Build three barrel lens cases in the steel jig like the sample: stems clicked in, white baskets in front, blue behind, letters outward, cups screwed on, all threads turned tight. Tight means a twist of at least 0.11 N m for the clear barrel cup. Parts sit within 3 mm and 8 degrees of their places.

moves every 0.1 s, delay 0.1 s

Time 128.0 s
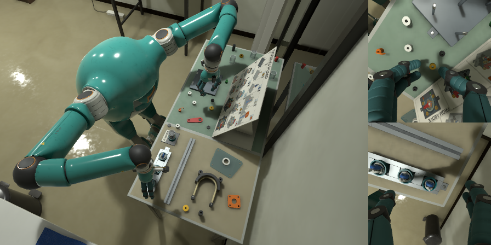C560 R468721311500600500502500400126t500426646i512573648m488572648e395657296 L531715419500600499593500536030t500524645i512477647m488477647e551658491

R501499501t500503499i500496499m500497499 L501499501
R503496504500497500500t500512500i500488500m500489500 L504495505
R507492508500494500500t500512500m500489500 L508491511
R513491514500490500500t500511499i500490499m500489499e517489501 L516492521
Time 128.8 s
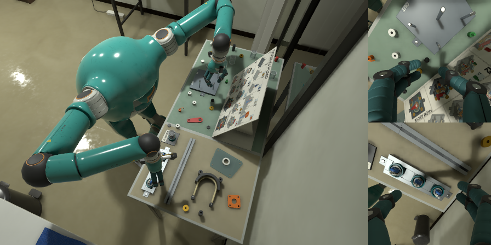C560 R478717322500600500530500404093t500443646i512553647m488553647e410650297 L542712434500600500593500536030t500524645i512477647m488477647e542660511

R528498530500469500500t500507500i500489495m500488493e539490507 L517506522
R526498529500468500500t500508500i500488489m500487486 L511507514
R525498528500468500500t500509499i500487486m500488487 L505507507
R525500527501467500500t500509495i500489489m500489491 L502504502
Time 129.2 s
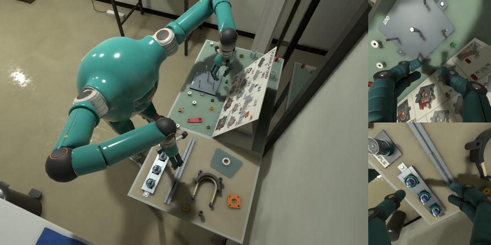C560 R490716335500600500570500429068t500451646i512537639m488535637e427647300 L548715442500600500593500536030t500524645i512477647m488477647e537662517

R525500527501466500500t500509491i500490494m500490496
R525500527500466500500t500510488i500492498m500497499e533498512
R524500526500466499500t500511489m500496500e532499514
R523500526500466499500t500510492e530502513
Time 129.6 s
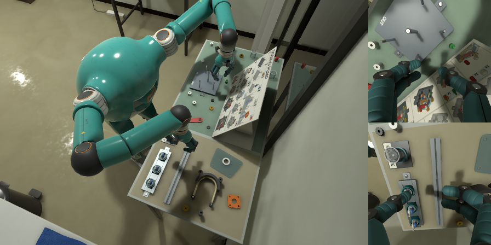C560 R501716347499600500596500472044t500464635i512525631m488526631e442647305 L549716443500600500593500536030t500524645i512477647m488477647e537662517

R523501525500466500500t500508496e531504514
R524502525500466500500t500506499e531505516
R525504527501466500500t500494504i500499500m500499500e531508517
R525505528501466500500t500503500e531509519
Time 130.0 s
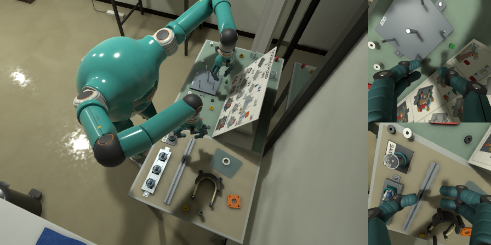C560 R511717358500600500597500524033t500474629i512523631m488524631e456650313 L549716443500600500593500536030t500524645i512477647m488477647e537662517

R525506527500466499500
R525509526500467499500
R524513526500470500500
R523517525500472500500
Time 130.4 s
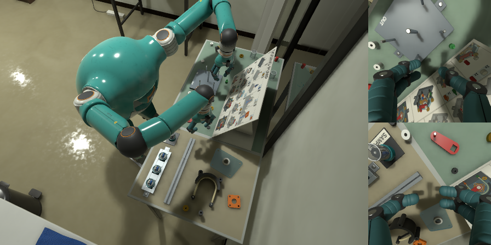C560 R522720370500600500573500568030t500476629i512523631m488523631e469655322 L549715443500600500593500536030t500524645i512477647m488477647e537662517

R521520523500474499500e522515520
R517524518500478499500e518515517
R512525514500482500500e512515511
R508523508500487500500e509515507
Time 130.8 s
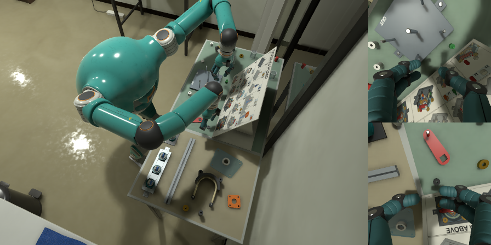C560 R530730380500600500544501590030t500476629i512523631m488523631e477662330 L549715443500600500593500536030t500524645i512477647m488477647e537662517

R505520505501491499500e505511503
R502515502501495499500e503508501
R500510500500497500500
R500505500
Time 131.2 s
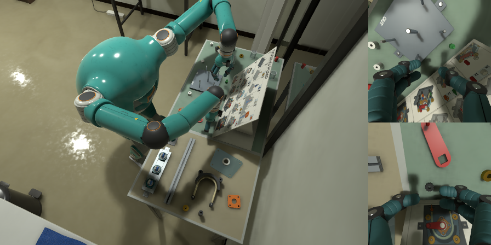C560 R532737382500600500533500595030t500476629i512523631m488523631e479666331 L549716443500600500593500536030t500524645i512477647m488477647e537662517

L500500501
hold
hold
hold
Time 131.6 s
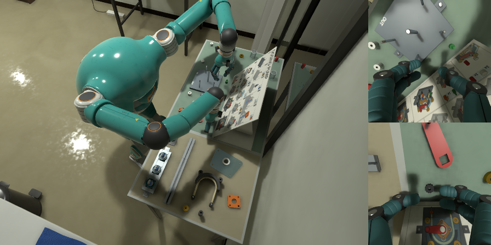C560 R532738382500600500532500595030t500476629i512523631m488523631e479667331 L549716443500600500593500536030t500524645i512477647m488477647e537662517

R499505500t500504500i500495500m500495500
R499511500
R499514500i500495500m500495500
R500513500t500503500i500495500m500495500
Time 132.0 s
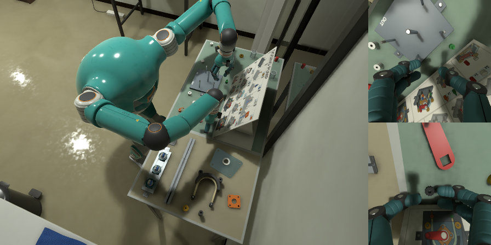C560 R532742382500600500532500595022t500479629i512518631m488519631e479669331 L549716443500600500593500536030t500524645i512477647m488477647e537662517

R500510500t500503500i500495500m500495500
R500507499t500503500i500495500m500495500
Rt500504500i500495500m500495500
R500501500t500504500i500495500m500495500
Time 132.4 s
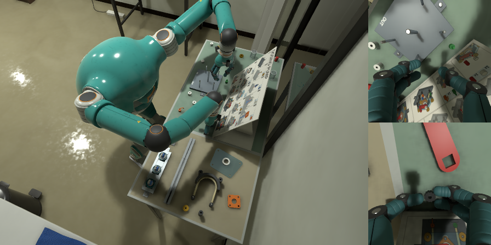C560 R532745381500600500532500595013t500483630i512513631m488513631e480671331 L549716443500600500593500536030t500524645i512477647m488477647e537662517

Rt500504500i500495500m500495500
Rt500499500i500499500m500498500
Rt500501499i500499499m500499499
Rt500502498i500498498m500499498
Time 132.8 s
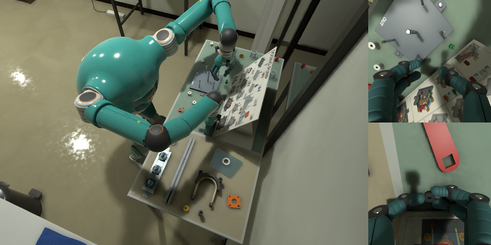C560 R532745382500600500532500595010t500483630i512511631m488511631e480671331 L549716443500600500593500536030t500524645i512477647m488477647e537662517

R500499500t500504498i500497499m500498499
R500493500i500497499
R499485499500499500500
R495475496500497500500
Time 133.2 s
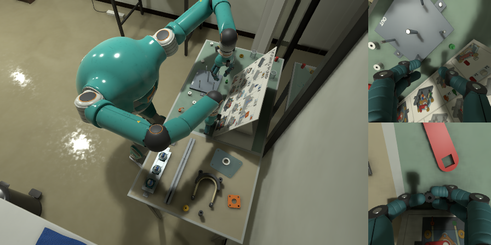C560 R531742381500600500531500595009t500485629i512510631m488511631e479669330 L549716443500600500593500536030t500524645i512477647m488477647e537662517

R490468491500494500500e489481490
R480465481500491500500e480478480
R470467472500488500500e470479470
R463475466500485500500e464486465
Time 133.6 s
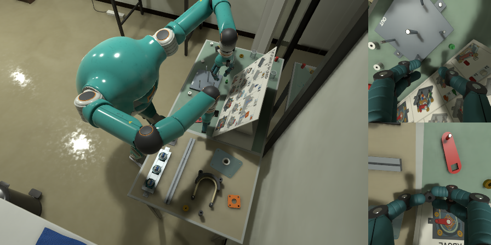C560 R523727373500600500519500598009t500485629i512510631m488511631e470660321 L549716443500600500593500536030t500524645i512477647m488477647e537662517

R459483462500483501500e459493463
R457490460500482501500e456496465
R457495460500481501500e452498467
R457499461500481501500
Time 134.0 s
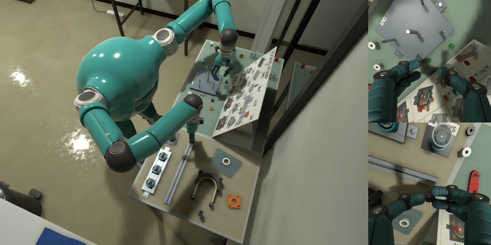C560 R505722356500600500492500600009t500485629i512510631m488511631e451658305 L549715443500600500593500536030t500524645i512477647m488477647e537662517

R456501461500482501500
R457502461499484501500
R460503463499485501500e446503484
R464504467500488501500e449503489
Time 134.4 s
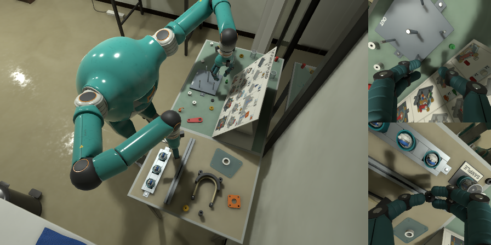C560 R486723339500600500467500594009t500485629i512510631m488511631e427660295 L549716443500600500593500536030t500524645i512477647m488477647e537662517

R468505471500491501500e455502494
R475507476500494501500t500502500i500497498m500497498e464502497
R481508482500496501500e473505498
R488508489500497500500
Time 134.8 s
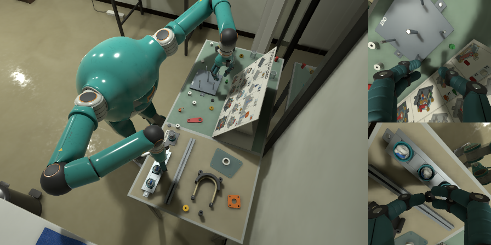C560 R475726328499600500457499590009t500484630i512510631m488511631e410662293 L549716443500600500593500536030t500524645i512477647m488477647e537662517

R494507495
R498504498
R500501499499500501500
hold
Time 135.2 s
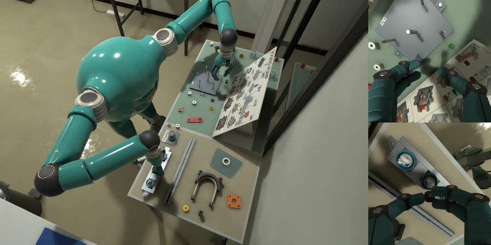C560 R473728327499600500456500590009t500484630i512510631m488511631e408663293 L549716443500600500593500536030t500524645i512477647m488477647e537662517

hold
hold
R499502500501500500500
R498503499502500501500
R497504499502500502500
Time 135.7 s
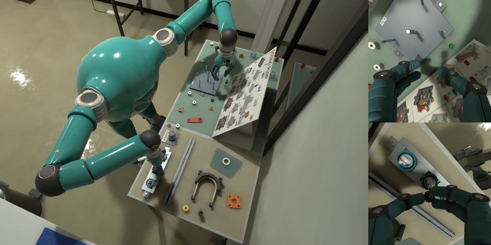C560 R473728327499600500455499590009t500484630i512510631m488511631e408663292 L549716443500600500593500536030t500524645i512477647m488477647e537662517

R497504499501500502500
R498503499
R498502499501500501500
R499503500
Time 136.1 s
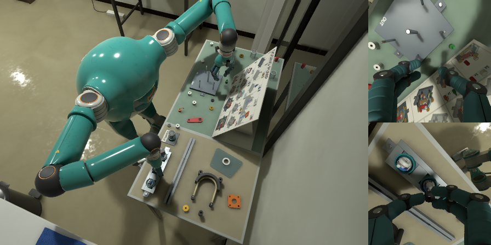C560 R472729326497600502455497589009t500484630i512510631m488511631e407664292 L549716443500600500593500536030t500524645i512477647m488477647e537662517

R500503500
R500504500
R500504500
R500505500
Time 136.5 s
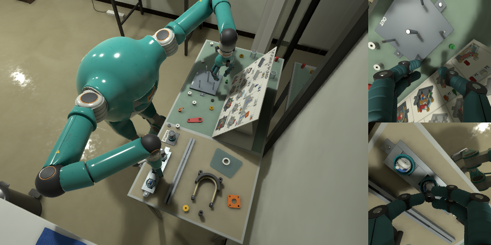C560 R472731326496600503456496590009t500484630i512510631m488511631e407664292 L549716443500600500593500536030t500524645i512477647m488477647e537662517

R500505500
R500503500
R500502500
hold
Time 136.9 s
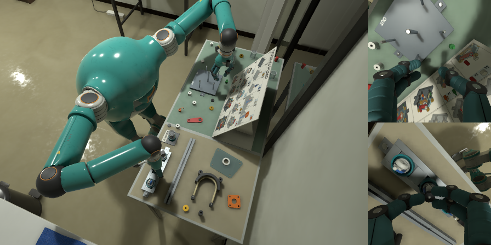C560 R472733326496600503456496590009t500484630i512510631m488511631e408665292 L549716443500600500593500536030t500524645i512477647m488477647e537662517

hold
hold
Rt500501499i500499499m500499499
Rt500500499i500499500m500499500
R500499500t500498500i500502500m500502500
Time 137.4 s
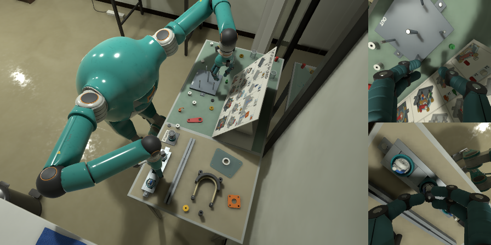C560 R472733326496600503456496589010t500484630i512510631m488511631e408665292 L549716443500600500593500536030t500524645i512477647m488477647e537662517

Rt500497500i500503500m500503500
R500499500t500496500i500505500m500505500
R500498500t500493500i500510500m500509500
R500491501500499500500i500510500m500510500
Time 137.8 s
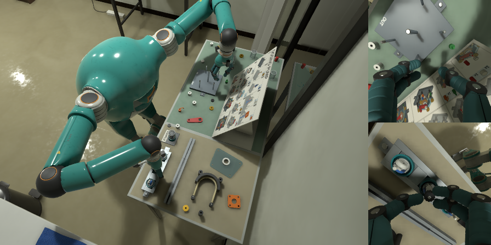C560 R472732326496600503456496589017t500480630i512514631m488514631e408665292 L549716443500600500593500536030t500524645i512477647m488477647e537662517

R501484504500497500500
R503483515500492500500t500499500m500504500
R506486527500485500500
R507491536499476500500e531492503
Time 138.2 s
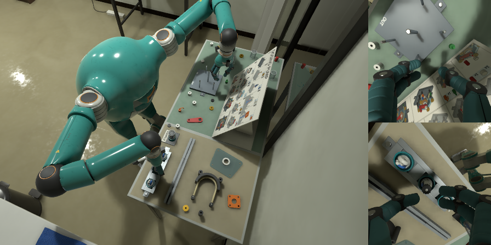C560 R472726331496600502448496585030t500476630i512523631m488523631e412663293 L549715443500600500593500536030t500524645i512477647m488477647e537662517

R508494540499470499500e536492505
R508497541500466499500e538495506
R508499540501464499500
R508500538501464499500
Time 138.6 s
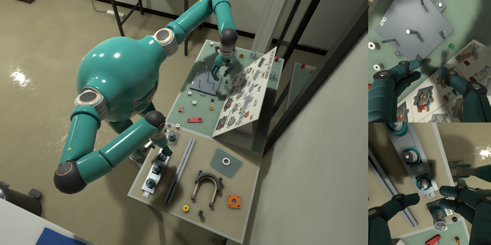C560 R476724348497600500415498552030t500476630i512523631m488523631e428660295 L549715443500600500593500536030t500524645i512477647m488477647e537662517

R508500538500464500500
R508502538500463500500e542500515
R508504538501464499500e539500517 L500500500
R508506537501466499500e538503518
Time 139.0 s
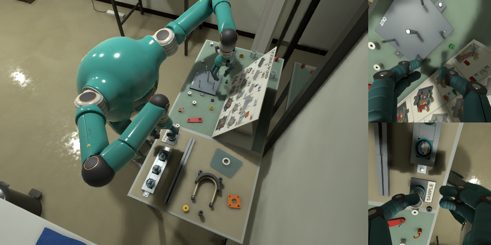C560 R479725365498600499400498499030t500476630i512523631m488523631e446660302 L549716443500600500593500536030t500524645i512477647m488477647e537662517

R508509536501467499500e538507520
R507514532501472500500
R506517526501478500500
R504519519501484500500
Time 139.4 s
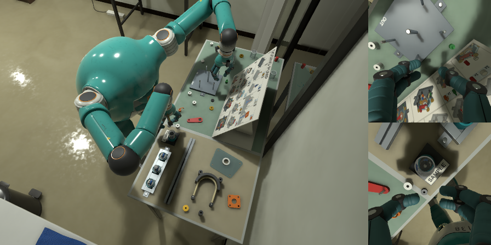C560 R482729380499600499411499454030t500476630i512523631m488523631e462665311 L549716443500600500593500536030t500524645i512477647m488477647e537662517

R502520512501489499500
R501516505501493499500
R500511502501496500500
R500505500
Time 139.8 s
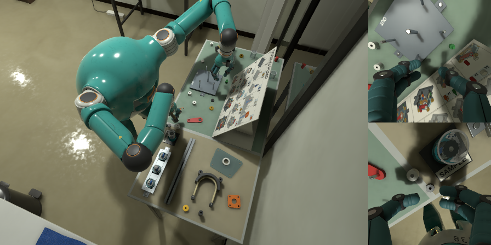C560 R483737385500600500419500441030t500476630i512523631m488523631e465670313 L549716443500600500593500536030t500524645i512477647m488477647e537662517

hold
R500500500
hold
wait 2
R500505500t500507500i500495500m500495500
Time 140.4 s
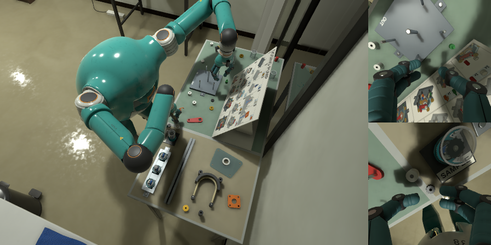C560 R483738385500600500419500441030t500476630i512523631m488523631e465670313 L549716443500600500593500536030t500524645i512477647m488477647e537662517

R499511500
R499514500i500495500m500495500
R500514499t500503500i500495500m500495500
R500511500i500495500m500495500
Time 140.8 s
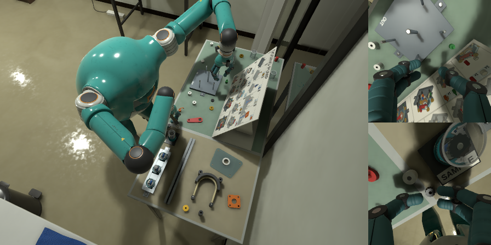C560 R483742385500600500419500441019t500482630i512518631m488518631e466674312 L549716443500600500593500536030t500524645i512477647m488477647e537662517

R500506500t500502500i500495500m500495500
R500503500t500503500i500495500m500495500
Rt500504500i500496501m500495500
Rt500504500i500496501m500495500
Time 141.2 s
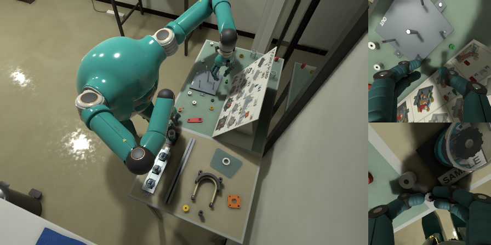C560 R483745385500600500419500441010t500485630i512512630m488512631e466675313 L549715443500600500593500536030t500524645i512477647m488477647e537662517

Rt500500499i500501500m500499499
Rt500502498i500500499m500498498
hold
R500500500t500503498i500498500m500497498
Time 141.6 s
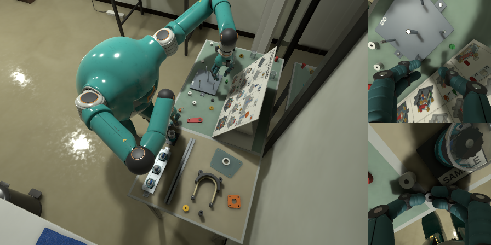C560 R483745385500600500419500441009t500485630i512511629m488512631e466675313 L549716443500600500593500536030t500524645i512477647m488477647e537662517

R500495499e499493501
R499487499500501500500
R498476496500503500500
R497468489500506500500
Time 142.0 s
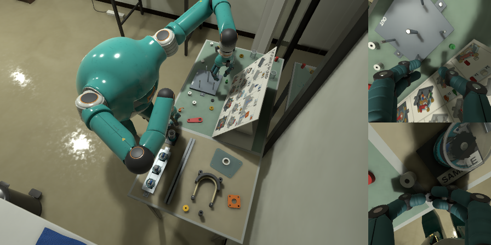C560 R483741384500600500419500442009t500486629i512511630m488512631e465671312 L549716443500600500593500536030t500524645i512477647m488477647e537662517

R494466477500509500500
R492467465500512500500
R489474455500515500500e448484473
R488482449500517500500e441489474
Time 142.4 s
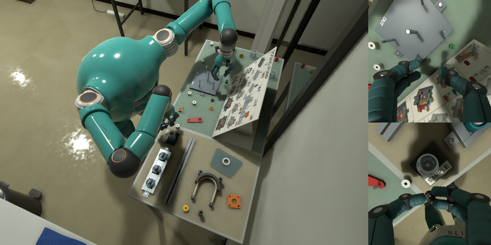C560 R480726372500600500411501455009t500486629i512511630m488512631e447662302 L549716443500600500593500536030t500524645i512477647m488477647e537662517

R487490447499518501500e441495478
R487495447499519501500
R487498447500519500500
R486500446500518500500
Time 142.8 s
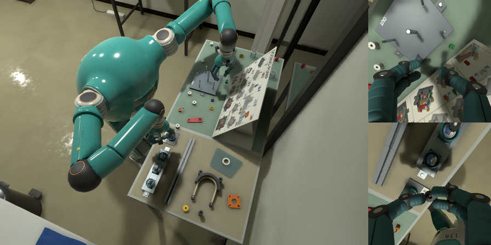C560 R475722349500600500402500482009t500486629i512511630m488512631e421662293 L549716443500600500593500536030t500524645i512477647m488477647e537662517

R487501447499516500500
R488503451499515500500
R490504456499512500500
R491505462499509500500t500502500i500498499
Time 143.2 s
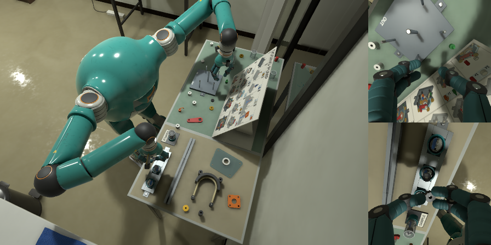C560 R469723326500600500400500506009t500486629i512511630m488512631e401664293 L549716443500600500593500536030t500524645i512477647m488477647e537662517

R493506469500506500500
R495508476500504500500
R497508485499503501500
R498507493
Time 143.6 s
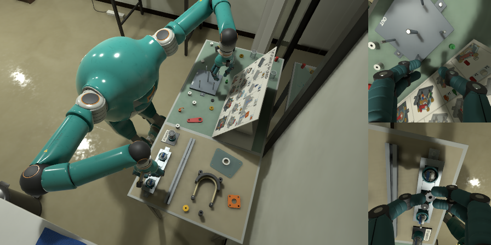C560 R466726314500600500401500514009t500486630i512510630m488512631e395665293 L549715443500600500593500536030t500524645i512477647m488477647e537662517

R499504498
R500502500
hold
hold
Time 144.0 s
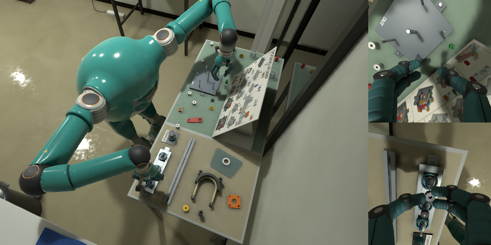C560 R466728313499600499401500515009t500486630i512510630m488512631e395665293 L549716443500600500593500536030t500524645i512477647m488477647e537662517

hold
R500500499500500501500
R500501498500500502500
R500502498499500504500i500497498
R500502497499500506500
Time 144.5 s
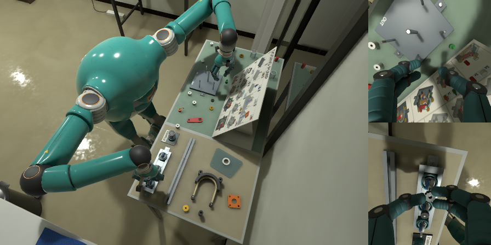C560 R466728312497600499401497515009t500486630i512510630m488512631e397666293 L549716443500600500593500536030t500524645i512477647m488477647e537662517

R501502497499500505500e511497499
R500502498499500504500i500498499m500497499
R500501498499500503500t500501499i500499499
R500502499499500502500
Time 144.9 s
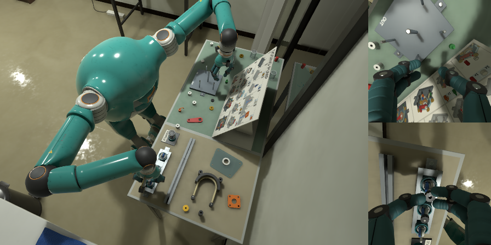C560 R466729311490599498402491515008t500485630i512510630m488512631e400665292 L549716443500600500593500536030t500524645i512477647m488477647e537662517

R500502499
R500503500500500501500
R500504500
R500505500
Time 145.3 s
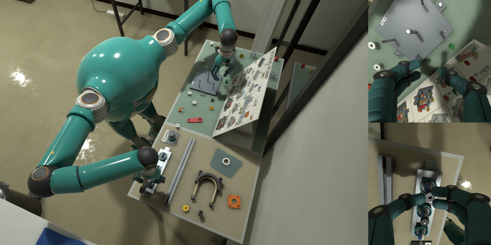C560 R466730311488599497402489515009t500485629i512510630m488511631e402666292 L549715443500600500593500536030t500524645i512477647m488477647e537662517

R500505500
R500504500
R500503500
R500502500
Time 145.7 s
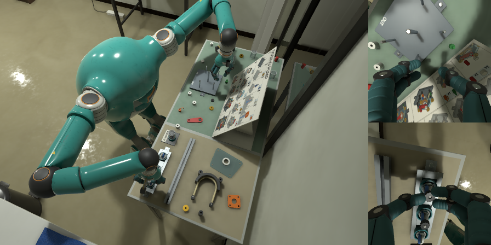C560 R466732311488599497402489515009t500485629i512510630m488511631e402666292 L549716443500600500593500536030t500524645i512477647m488477647e537662517

hold
R500501500
hold
hold
